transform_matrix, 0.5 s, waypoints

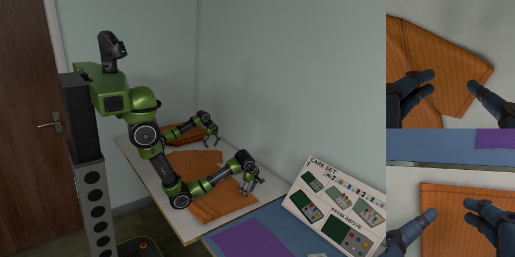R 591 -327 74, -1 0 -100, -99 -15 1, 36, tips 0 -27 146, 12 26 146, -12 26 147. L 709 183 75, 0 0 -100, 98 -22 0, 45, tips 0 32 146, 12 -30 146, -12 -31 146. Base. Camera -210 -1059 919, 48 77 -42, 86 -52 3
right matrix: 0.147 -0.989 -0.008 0.591 -0.989 -0.147 0.000 -0.327 -0.001 0.008 -1.000 0.074; gripper: 0.036; thumb: 0.000 -0.027 0.146; index: 0.012 0.026 0.146; middle: -0.012 0.026 0.147
left matrix: 0.221 0.975 -0.003 0.709 0.975 -0.221 0.002 0.183 0.002 -0.004 -1.000 0.075; gripper: 0.045; thumb: 0.000 0.032 0.146; index: 0.012 -0.030 0.146; middle: -0.012 -0.031 0.146
base: 0.000 0.000 0.000

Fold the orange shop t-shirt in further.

right matrix: 0.142 -0.990 -0.005 0.626 -0.990 -0.142 -0.005 -0.327 0.005 0.006 -1.000 0.073; gripper: 0.037; thumb: 0.000 -0.028 0.146; index: 0.012 0.026 0.147
left matrix: 0.212 0.977 -0.004 0.762 0.977 -0.212 0.003 0.165 0.002 -0.005 -1.000 0.073; thumb: 0.000 0.032 0.145; index: 0.012 -0.031 0.146
base: 0.000 0.001 0.000
